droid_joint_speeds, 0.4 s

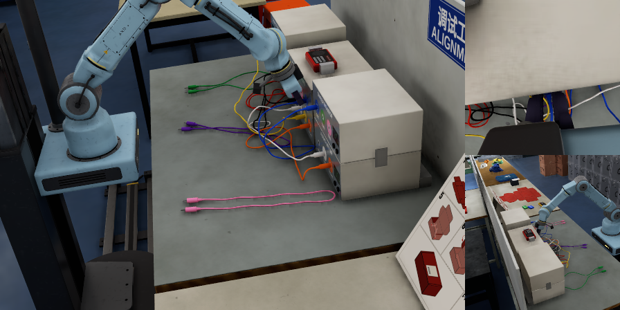R joints 1 40 -13 93 19 32 -40, 680 -93 123, 40 0 -92, 0 -100 0, 11. Torso joints 486. Base. Camera 380 -1637 889, 5 86 -51, 99 -13 -11

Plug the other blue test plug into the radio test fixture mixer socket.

[0.00, -0.01, 0.00, 0.01, 0.00, 0.00, 0.00, 0.66, 0.000, 0.000, 0.000, 0.000]
